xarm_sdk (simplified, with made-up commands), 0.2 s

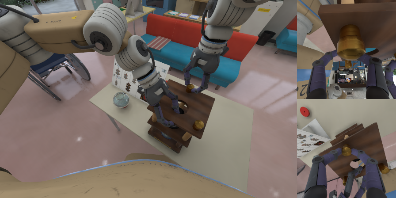R 379 -139 340, 0 0 -100, -88 -48 0, 21, tips 0 -19 145, 0 18 146. L 261 -71 308, -31 -56 -77, 88 -48 0, 32, tips 0 23 146, 0 -26 146. Base. Head 4 54. Camera 94 5 635, 58 4 -81, 7 -100 0
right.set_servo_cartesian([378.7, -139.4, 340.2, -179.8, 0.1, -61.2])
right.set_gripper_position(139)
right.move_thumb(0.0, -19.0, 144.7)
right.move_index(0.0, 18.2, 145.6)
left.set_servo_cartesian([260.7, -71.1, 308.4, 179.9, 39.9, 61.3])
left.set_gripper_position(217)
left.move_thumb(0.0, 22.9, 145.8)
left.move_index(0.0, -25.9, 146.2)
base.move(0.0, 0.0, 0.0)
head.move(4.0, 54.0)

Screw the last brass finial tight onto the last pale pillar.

right.set_servo_cartesian([379.1, -139.8, 334.9, -179.9, 0.1, -89.2])
right.set_gripper_position(39)
right.move_thumb(0.0, 1.2, 136.2)
right.move_index(0.0, -12.7, 130.1)
left.set_servo_cartesian([260.7, -71.1, 308.5, 179.9, 39.9, 61.4])
left.set_gripper_position(117)
left.move_thumb(0.0, 0.2, 136.1)
left.move_index(0.0, 7.4, 133.0)
base.move(0.0, -0.1, 0.0)
